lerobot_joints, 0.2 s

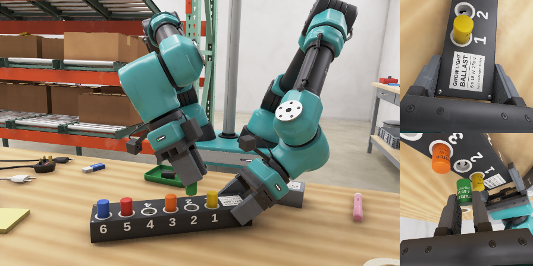R joints -20 63 52 10 61 -72, 784 64 109, 2 49 -87, -100 5 0, 19. L joints 1 49 84 52 34 72, 727 135 30, 37 -69 -62, -88 -48 0, 70. Camera 1307 206 322, -94 -24 -24, -25 97 3
{"right_j1.pos": -20.4, "right_j2.pos": 63.2, "right_j3.pos": 51.6, "right_j4.pos": 9.7, "right_j5.pos": 60.9, "right_j6.pos": -71.7, "right_grip.pos": 21, "left_j1.pos": 1.1, "left_j2.pos": 49.3, "left_j3.pos": 84.4, "left_j4.pos": 52.0, "left_j5.pos": 34.0, "left_j6.pos": 72.0, "left_grip.pos": 74}

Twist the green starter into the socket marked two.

{"right_j1.pos": -20.1, "right_j2.pos": 64.0, "right_j3.pos": 52.6, "right_j4.pos": 10.0, "right_j5.pos": 59.2, "right_j6.pos": -72.4, "right_grip.pos": 9, "left_j1.pos": 1.1, "left_j2.pos": 49.3, "left_j3.pos": 84.4, "left_j4.pos": 52.0, "left_j5.pos": 34.0, "left_j6.pos": 72.7, "left_grip.pos": 59}
